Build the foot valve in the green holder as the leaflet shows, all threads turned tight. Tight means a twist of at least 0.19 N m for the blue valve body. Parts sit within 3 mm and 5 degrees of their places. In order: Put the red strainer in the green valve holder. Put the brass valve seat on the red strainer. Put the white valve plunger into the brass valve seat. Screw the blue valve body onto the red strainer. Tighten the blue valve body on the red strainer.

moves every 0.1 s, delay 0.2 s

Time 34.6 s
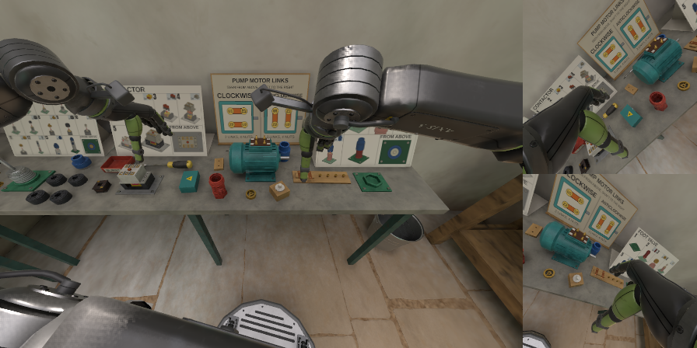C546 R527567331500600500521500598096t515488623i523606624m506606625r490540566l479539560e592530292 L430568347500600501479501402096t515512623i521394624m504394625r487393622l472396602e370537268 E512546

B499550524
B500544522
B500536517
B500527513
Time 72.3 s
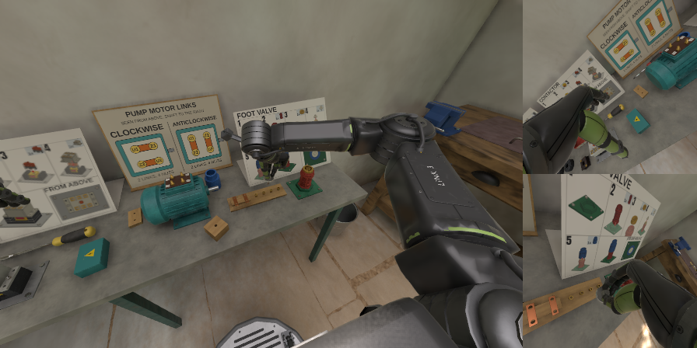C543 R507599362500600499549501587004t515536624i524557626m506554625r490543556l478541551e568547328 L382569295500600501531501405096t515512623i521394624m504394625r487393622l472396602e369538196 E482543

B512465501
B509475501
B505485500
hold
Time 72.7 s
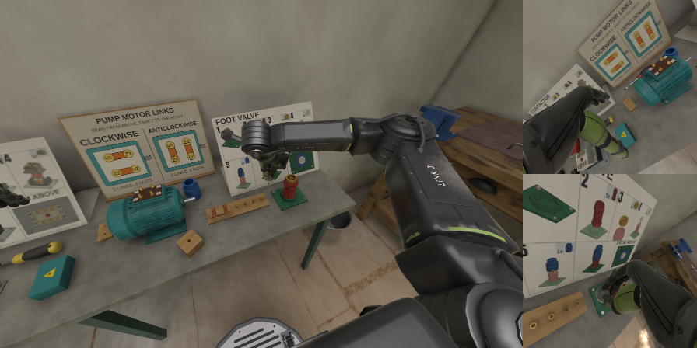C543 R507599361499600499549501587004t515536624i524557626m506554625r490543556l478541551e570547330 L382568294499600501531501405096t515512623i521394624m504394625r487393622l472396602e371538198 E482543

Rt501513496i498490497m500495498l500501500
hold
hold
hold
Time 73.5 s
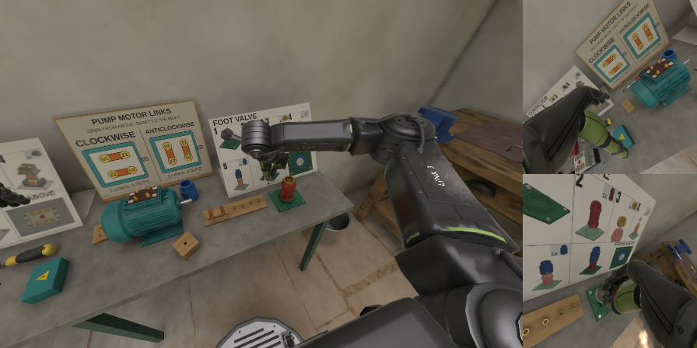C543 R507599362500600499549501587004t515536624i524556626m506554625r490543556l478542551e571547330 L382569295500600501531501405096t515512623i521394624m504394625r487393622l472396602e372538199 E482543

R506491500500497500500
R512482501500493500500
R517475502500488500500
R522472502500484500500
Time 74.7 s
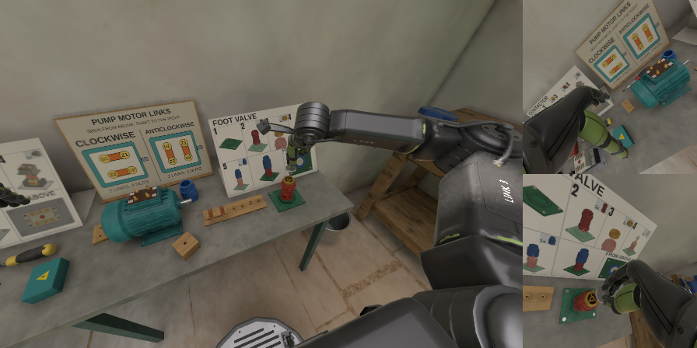C542 R526590364500600500510500599004t515536624i524556626m506554625r490543556l478542551e597546318 L382569295500600501531501405096t515512623i521394624m504394625r487393622l472396602e372538199 E482543

hold
R501500499
hold
hold
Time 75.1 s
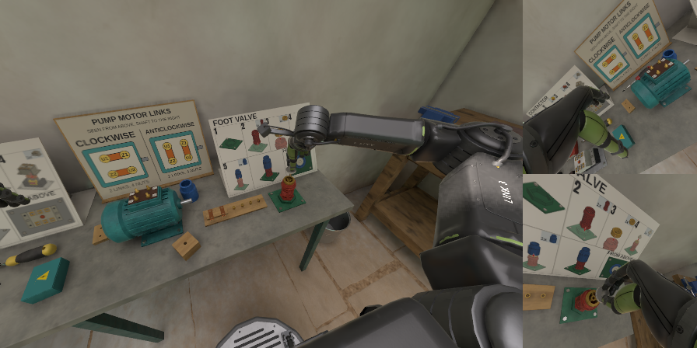C542 R526591364500600500510500599005t515536624i524556626m506554625r490543556l478542551e598546318 L382569295500600501531501405096t515512623i521394624m504394625r487393622l472396602e372538199 E482543

hold
R500499500
R499501500
R499503499
R500504499
R501504499
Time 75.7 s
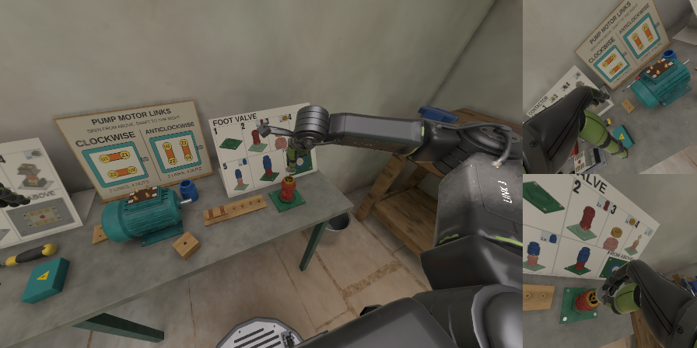C542 R526592364500600500510500599005t515536624i524556626m506554625r490543556l478542551e597547318 L382569295500600501531501405096t515512623i521394624m504394625r487393622l472396602e372538199 E482543

R501504499
R501505499
R501505499
R501505499
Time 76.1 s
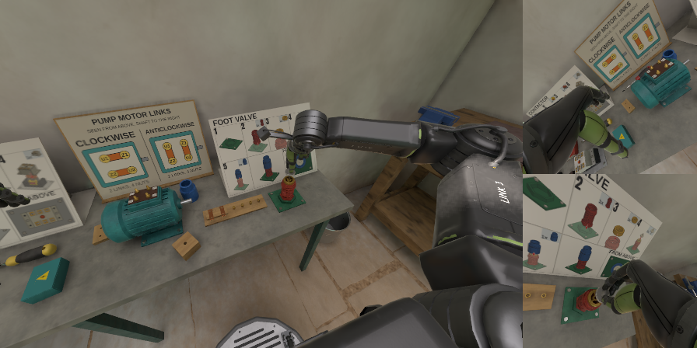C542 R525594364500600500510500599005t515536624i524556626m506554625r490543556l478542551e597548318 L382569295500600501531501405096t515512623i521394624m504394625r487393622l472396602e372538199 E482543

R501504499
R501505499
R501505499
R501505499
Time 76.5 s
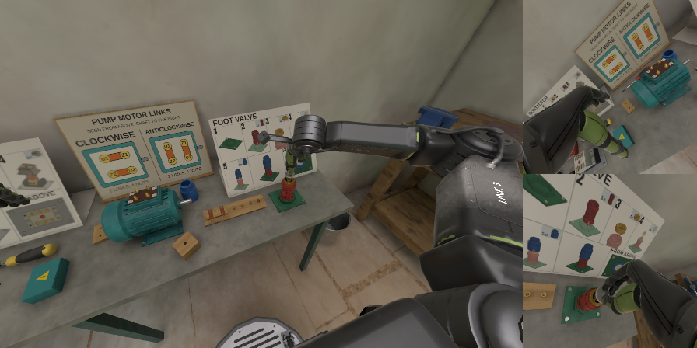C542 R526596364500600500510500599005t515536624i524556626m506554625r490543556l478542551e597549318 L382569295500600501531501405096t515512623i521394624m504394625r487393622l472396602e372538199 E482543

R501504499
R501504499
R501505499
R500505499
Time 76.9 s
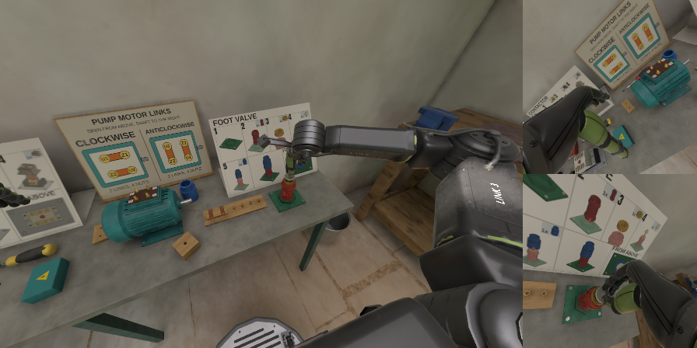C542 R526599364500600500510500599005t515536624i524556626m506554625r490543556l478542551e597550318 L382569295500600501531501405096t515512623i521394624m504394625r487393622l472396602e372538199 E482543

R500505499
R501504499
R501499499
hold
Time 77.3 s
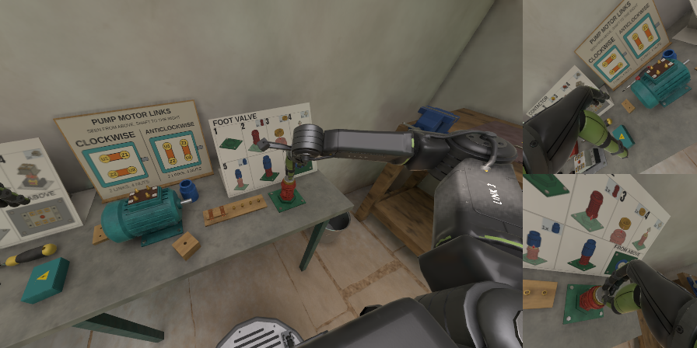C542 R526601364500600500510500599005t515535624i523556626m506554625r490543556l478542551e597550318 L382569295500600501531501405096t515512623i521394624m504394625r487393622l472396602e372538199 E482543

hold
hold
hold
hold
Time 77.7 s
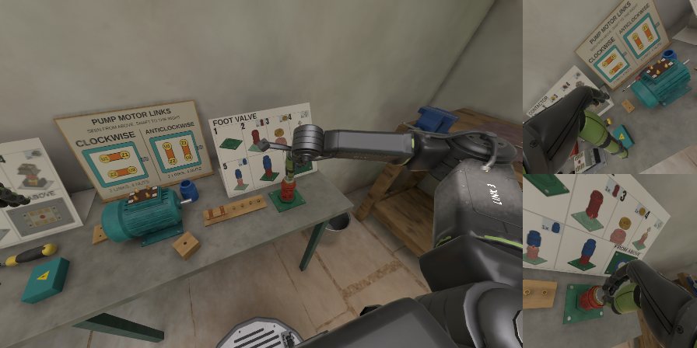C542 R526601364500600500510500599005t514535624i523556625m506554625r490543556l478542551e597550318 L382569295500600501531501405096t515512623i521394624m504394625r487393622l472396602e372538199 E482543

Rt502513496i498491496m500497499
Rt501506498i499496498m500499499
Rt500499500i500501500m500501500
Rt500497500i500502500m500503500
Rt500496500i500504500m500505500
Rt500491500i500509500m500512500r500499502l500499501
Rt500494500r500498506l501497503
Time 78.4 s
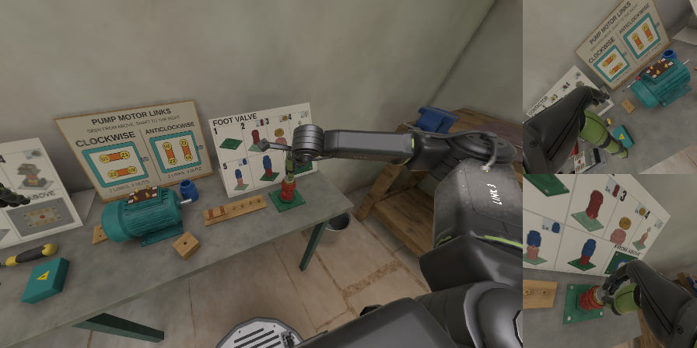C542 R526601364500600500510500599009t514533625i524559626m506556625r490543556l478542551e597550318 L382569295500600501531501405096t515512623i521394624m504394625r487393622l472396602e372538199 E482543

Ri500505500r500499504l501498506
Rt501500500i500501500m500501500r500497504l501499504
Rr500498504
Rt501499500i500501500m500501500l500500502
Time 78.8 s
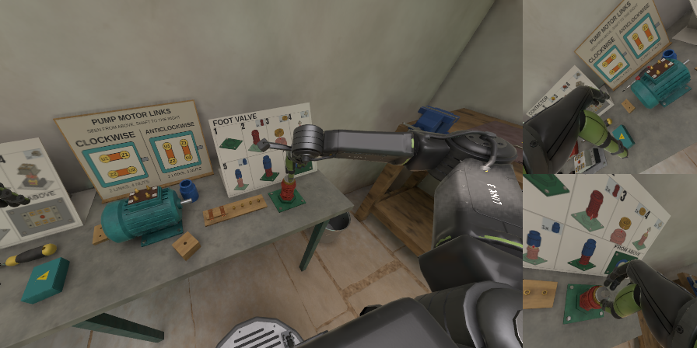C542 R526601364500600500510500599025t514527624i524567626m506567625r490541560l479540555e597550318 L382569295500600501531501405096t515512623i521394624m504394625r487393622l472396602e372538199 E482543

R501492499t500487500i500513500m500514500
R501483499t500482500i500518500m500518500r500500502l500500502
R493473499500497500500l500500502
R483467500500493500500m500507500r500501501
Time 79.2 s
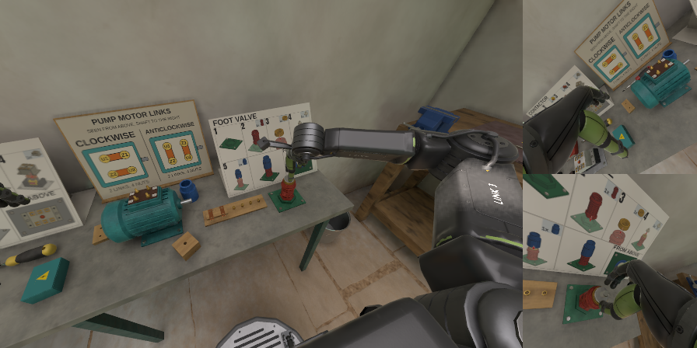C543 R526599364500600500510500599039t515520625i524574626m506574625r490539564l478540558e597550318 L382569295500600501531501405096t515512623i521394624m504394625r487393622l472396602e372538199 E482543

R470468499500490500500
R458475498500488500500
R451484498500486500500
R449491498500485500500
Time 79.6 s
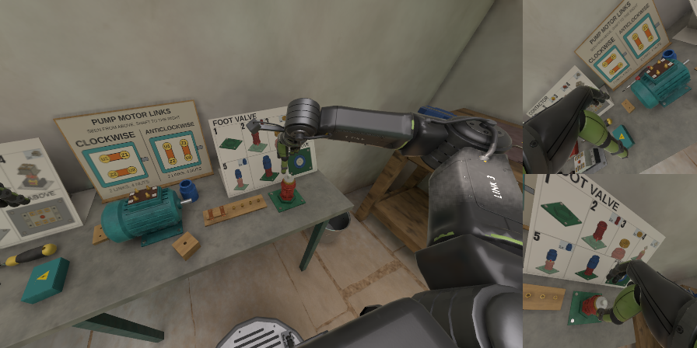C542 R513585364500600500496500600061t515509625i524585626m506585625r490540566l478540559e589544323 L382569295500600501531501405096t515512623i521394624m504394625r487393622l472396602e372538199 E482543

R448496498500484500500
R448499498500484501500
R449501498500484501500
R449503498500483501500
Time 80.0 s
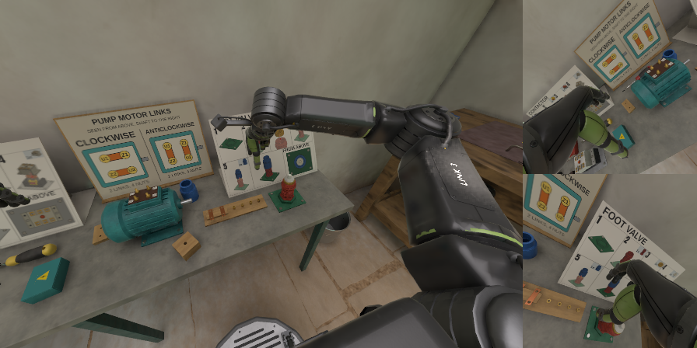C543 R490583363501600500473501596061t515509625i524585626m506585625r490540566l478540559e573542329 L382569295500600501531501405096t515512623i521394624m504394625r487393622l472396602e372538199 E482543

R449505498500482501500
R449506499500482501500
R450507501501483501500
R450509501501484501500
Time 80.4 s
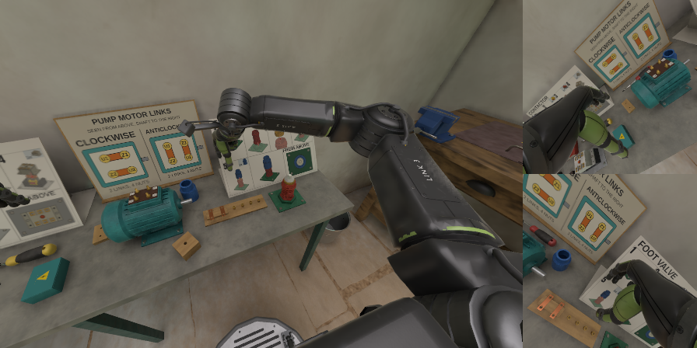C543 R467585363501600499448501586061t515509625i524585626m506585625r490540566l478540559e555544332 L382569295500600501531501405096t515512623i521394624m504394625r487393622l472396602e372538199 E482543

R451513502500485501500
R453517502500485501500
R458522502501486501500
R464526502501489501500
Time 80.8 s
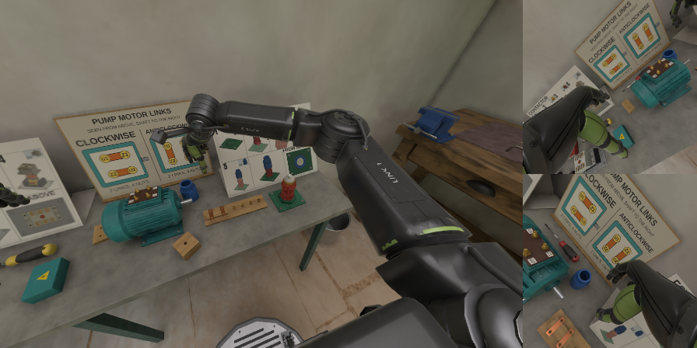C543 R444591364501600499429501571061t515509625i524585626m506585625r490540566l478540559e536548332 L383569295500600501531501405096t515512623i521394624m504394625r487393622l472396602e373538199 E482543

R474527502501491501500
R486526501500494501500
R495520501500497501500
R500512501
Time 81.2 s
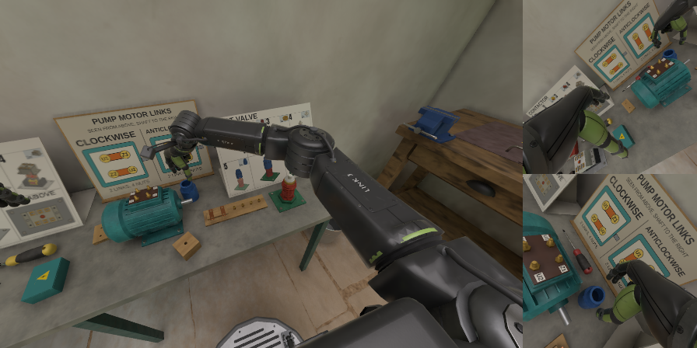C543 R432603364501600499420501560061t515509625i524585626m506585625r490540566l478540559e525556328 L383569295500600501531501405096t515512623i521394624m504394625r487393622l472396602e373538199 E482543

R501506500501499501500
R501502499
R501501499500500500500
hold
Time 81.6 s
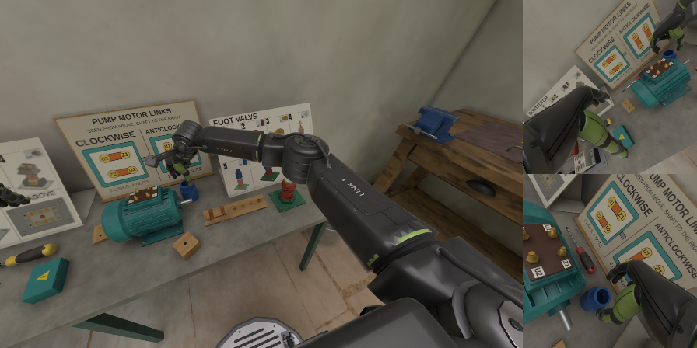C543 R431606365500600500419500558061t515509625i524585626m506585625r490540566l478540559e524558328 L383569295500600501531501405096t515512623i521394624m504394625r487393622l472396602e373538199 E482543

hold
hold
R503505501
R503510502
R503513501
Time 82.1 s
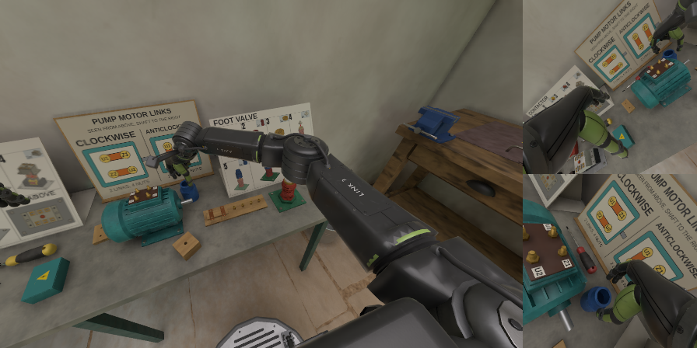C543 R431607365500600500419500559061t515509625i524585626m506585625r490540566l478540559e524558328 L383569295500600501531501405096t515512623i521394624m504394625r487393622l472396602e373538199 E482543

R502512500
R501508500
R501503499
R501500499
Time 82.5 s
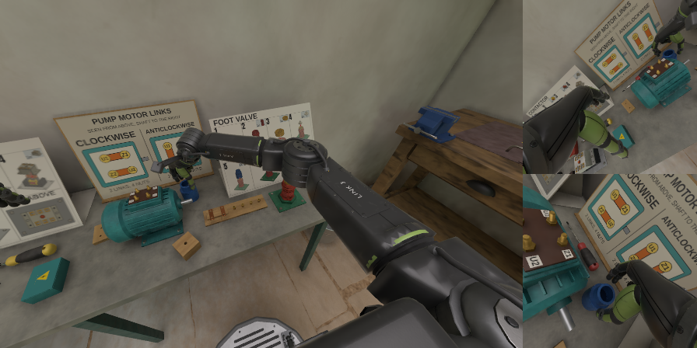C543 R432612366500600500419500559061t515509625i524585626m506585625r490540566l478540559e524561328 L383569295500600501531501405096t515512623i521394624m504394625r487393622l472396602e373538199 E482543

hold
hold
hold
Rt500513500i500489500m500488500
hold
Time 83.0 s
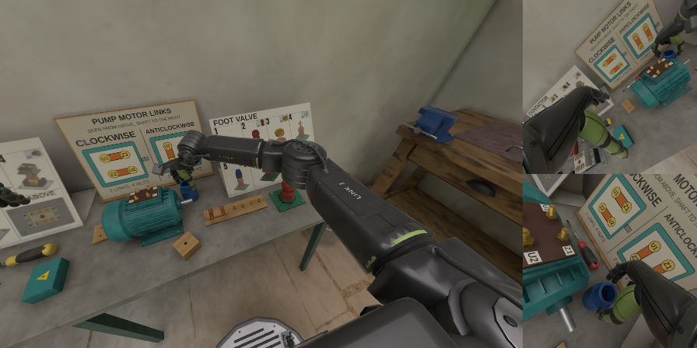C543 R432614366500600500419500559061t515509625i524585626m506585625r490540566l478540559e524562328 L383569295500600501531501405096t515512623i521394624m504394625r487393622l472396602e373538199 E482543

Rt500513500i500488500m500488500
Rt500503499i500498499m500498499
Rt501516496i499493498m500493497r500500498l501500499
Rt503533489i498486496m500486494r500500497l501500497
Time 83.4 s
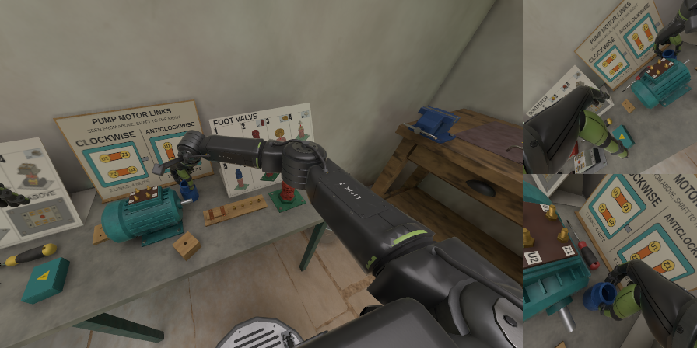C543 R432614366500600500419500559039t515520625i524573626m506573626r490540566l478540559e524562328 L383569295500600501531501405096t515512623i521394624m504394625r487393622l472396602e373538199 E482543

Rt504541484i498480495m499481493
Rt504539484r500500497l500500498
R502494499t504541483i497476494m500478492r500500497l500500498
R502485499500501501500t504540483l500500498
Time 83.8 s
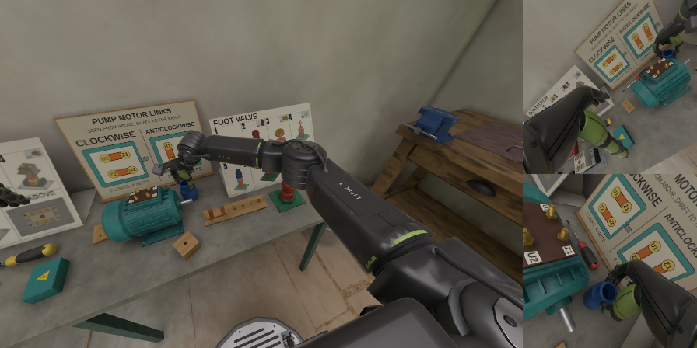C543 R432614366500600500419500559035t515523624i524573625m505573624r491540563l479540557e524562328 L383569295500600501531501405096t515512623i521394624m504394625r487393622l472396602e373538199 E482543

R507475498500502501500t504538484i497477493r499500497l501501498
R516467497500504500500t504536486i498480494m500481493l501501498
R526462496501505500500t503532489i498483495m500483495r500501497l500501498
R533462494500506500500t503529490i498485496m500485495r500501498l500500498
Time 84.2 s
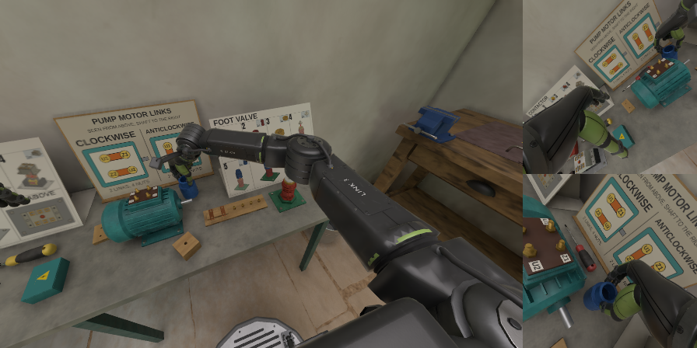C543 R435604365500600500421500561035t515523624i524572625m506573625r490540559l479541554e529556330 L383569295500600501531501405096t515512623i521394624m504394625r487393622l472396602e373538199 E482543

R539464493499508500500t503527492i497486497m499486496l500500498
R541468493499508499500t503525493i497487497m499487496r500501499l500501498
R544470494500509499500t503524493l500501499
R545473495500509500500t502523493i498487497m500488496r500501499
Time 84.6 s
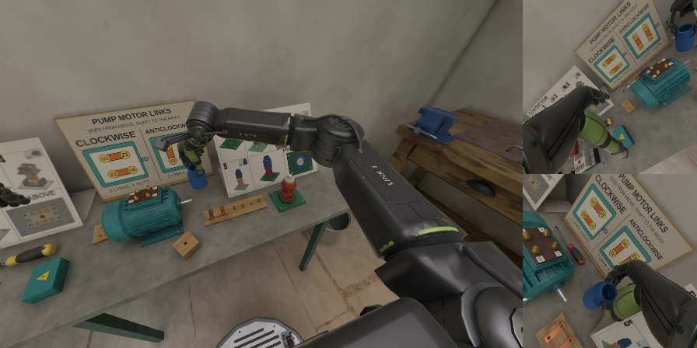C543 R448591363499600500427499569036t515522624i524573625m506573625r490541557l479541552e540550332 L383569295500600501531501405096t515512623i521394624m504394625r487393622l472396602e373538199 E482543

R547475497499509500500t502525493r499501499
R548478499499509499500t502528491i498485496m501486495r499502499
R549480500500510499500t502531490i498483496m500484495
R550481501500510500500
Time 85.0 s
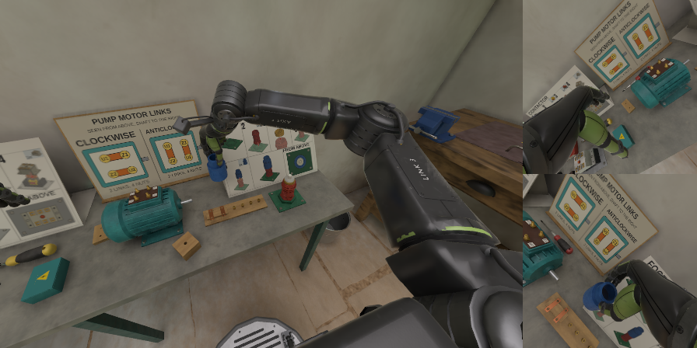C543 R470579361499600500439499579036t515522624i524573625m506573625r490543556l478542551e561542332 L383569295500600501531501405096t515512623i521394624m504394625r487393622l472396602e372538199 E482543

R550483502499509500500
R550485502499509500500
R551486502500510499500m501485495
R552488502500509499500
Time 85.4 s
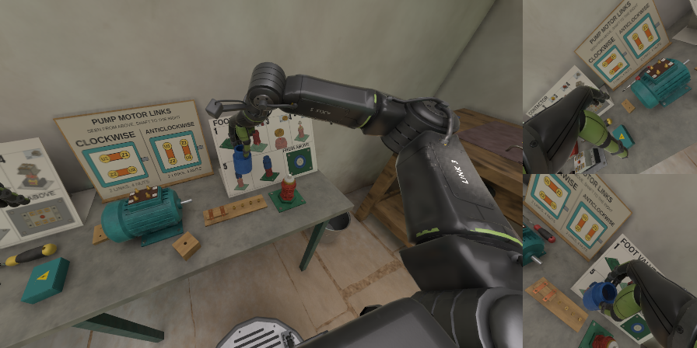C543 R491572362499600501451499587035t515522624i524572625m505572625r490543556l478542551e578540327 L382569295500600501531501405096t515512623i521394624m504394625r487393622l472396602e372538199 E482543

R551493502499508500500t503529491i498485496
R552499503499508500500
R547509503500507500500m500486495
R539520502500506499500t502528491e528510481
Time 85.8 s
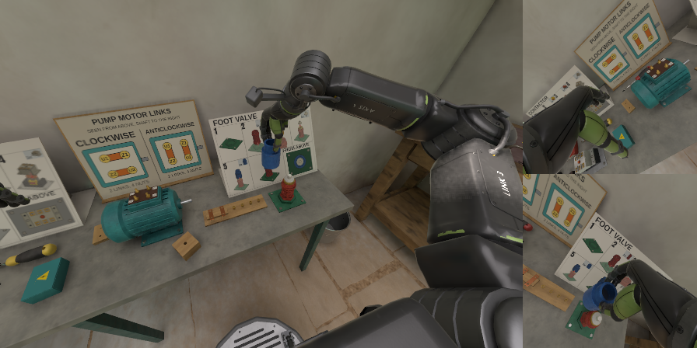C542 R514569363499600500463499593036t515522624i524572625m506572625r490543556l478542551e595541319 L382569295500600501531501405096t515512623i521394624m504394625r487393622l472396602e372538199 E482543

R526526501500504499500e521510485
R512526499e511509492
R504521499500501500500
R501512499
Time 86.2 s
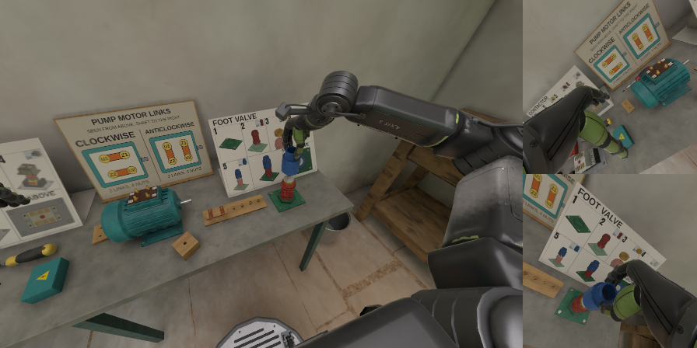C542 R525578364499600501469499595036t515522624i524572625m506572625r490543556l478542551e603545313 L382568295500600501531501405096t515512623i521394624m504394625r487393622l472396602e372538199 E482543

R501507499
R500503500
hold
hold
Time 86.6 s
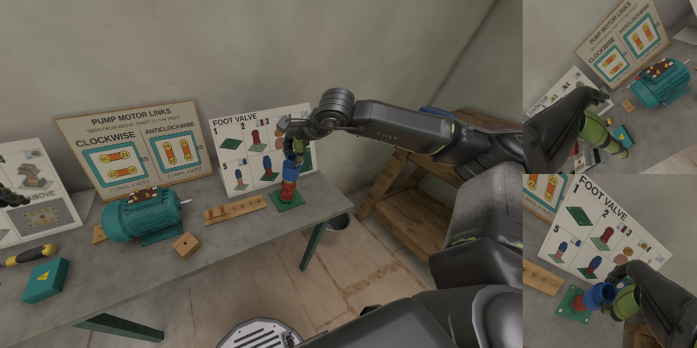C543 R526584364500600500469499595036t515522624i524572625m506572625r490543556l478542551e605547312 L382569295500600501531501405096t515512623i521394624m504394625r487393622l472396602e372538199 E482543

R501499499
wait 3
R500500499
R499501498
R499503498
R500504499
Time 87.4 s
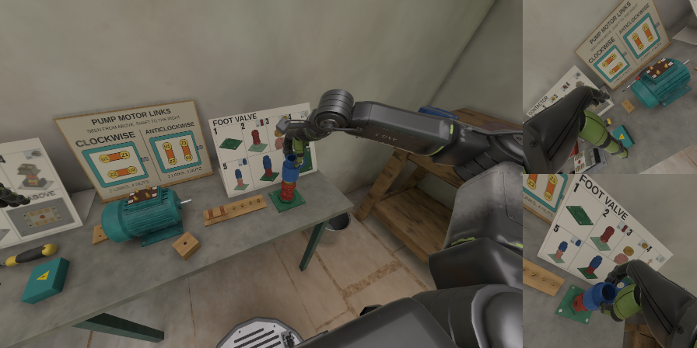C542 R526584364500600501469499595036t515522624i524572625m506572625r490543556l478542551e604547312 L382569295500600501531501405096t515512623i521394624m504394625r487393622l472396602e372538199 E482543

R501505499
R501504499
R501504499
R501504499
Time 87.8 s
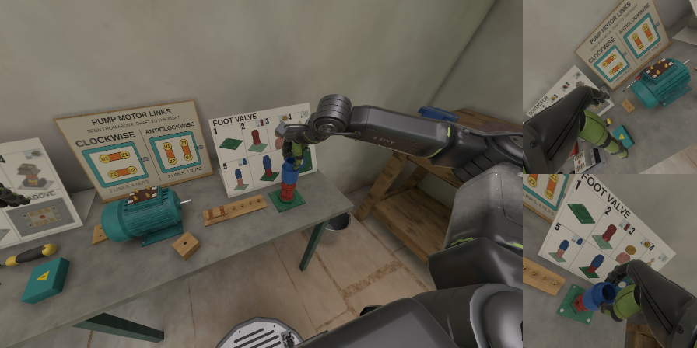C542 R525587364500600500469499595036t515522624i524572625m506572625r490543556l478542551e605548312 L382569295500600501531501405096t515512623i521394624m504394625r487393622l472396602e372538199 E482543

R501504499
R500505499
R500505499
R501504500
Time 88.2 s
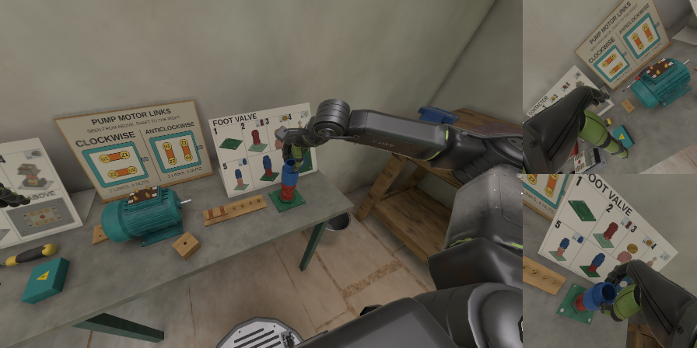C542 R525589363500600501469499595036t515522624i524572625m506572625r490543556l478542551e605549312 L382569295500600501531501405096t515512623i521394624m504394625r487393622l472396602e372538199 E482543

R501504500
R501504499
R500505499
R500505499t503530490
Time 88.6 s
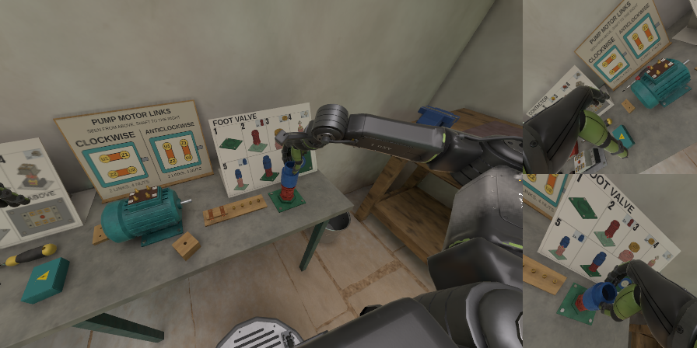C542 R525591364499600501469499595036t515522624i524572625m506572625r490543556l478542551e605550312 L382569295500600501531501405096t515512623i521394624m504394625r487393622l472396602e372538199 E482543

R501499499
hold
hold
R500499499
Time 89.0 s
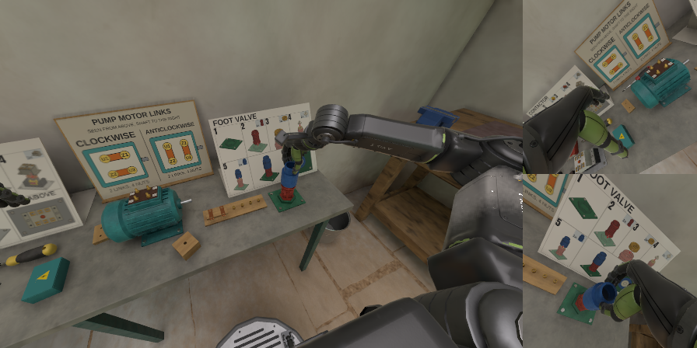C542 R525591364500600501469499595035t515522624i524572625m506572625r490543556l478542551e605550312 L382569295500600501531501405096t515512623i521394624m504394625r487393622l472396602e372538199 E482543

hold
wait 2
R501500499500511500500t503526493i498487497m500488496
R500500499500524500500t502522495i499489498m500490497
R500500500500537499500t502519496i499491498m500491498
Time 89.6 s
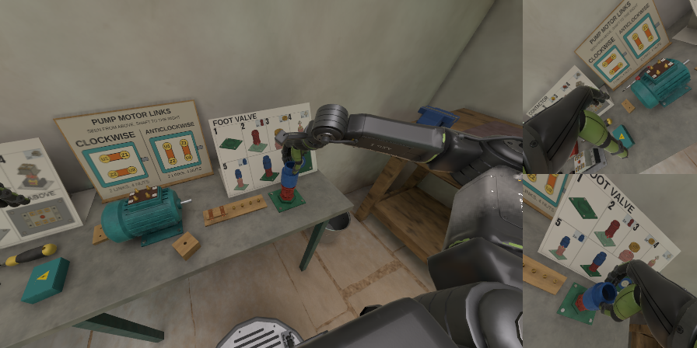C542 R525591364500600501469499595035t515522624i524572625m506572625r490543556l478542551e605550312 L382569295500600501531501405096t515512623i521394624m504394625r487393622l472396602e372538199 E482543

R500500500500547499500t502517496i499492498m500492498
R499501500500552500500t503515497i498493499m500493498e459491526
R499501500500552500500t503514497e456479522
R500501500500553499500t503517497i498492499m500492498e455469517
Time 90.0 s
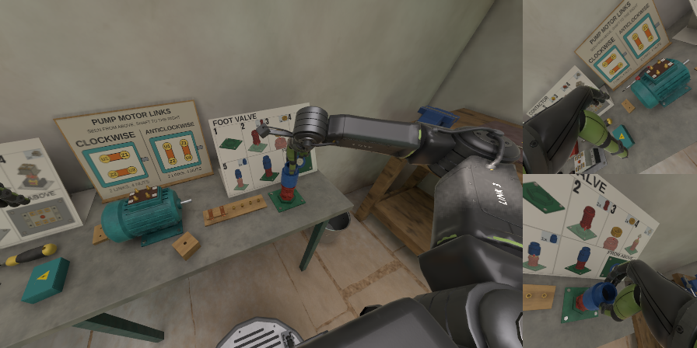C542 R525591364500600500521500598036t514521624i524572625m506573625r490543556l478542551e595549320 L382569295500600501531501405096t515512623i521394624m504394625r487393622l472396602e372538199 E482543

R501501500500553499500t503519496i499490498m500491498e453465512
R502501500500553499500t503520495m500490497e455464506
R502501500500553499500e457468502
R502500500500553500500e460475500
